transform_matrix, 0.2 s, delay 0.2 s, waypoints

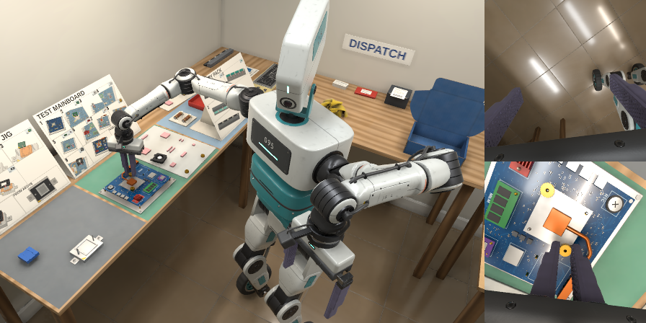R 459 -490 54, 0 0 -100, 76 -65 0, 17. L 362 447 415, 0 0 -100, 0 -100 0, 128. Base. Camera 767 748 1146, -44 -63 -64, -84 54 5
right matrix: 0.647 0.762 0.001 0.459 0.762 -0.647 -0.002 -0.490 0.000 0.002 -1.000 0.054; gripper: 0.017
left matrix: 1.000 0.001 0.001 0.362 0.001 -1.000 0.000 0.447 0.001 0.000 -1.000 0.415; gripper: 0.128
base: 0.000 0.000 0.000

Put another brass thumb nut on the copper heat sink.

right matrix: 0.890 0.456 0.001 0.459 0.456 -0.890 -0.002 -0.490 0.000 0.002 -1.000 0.055; gripper: 0.023
left matrix: 1.000 0.002 0.001 0.362 0.002 -1.000 0.000 0.447 0.001 0.000 -1.000 0.415
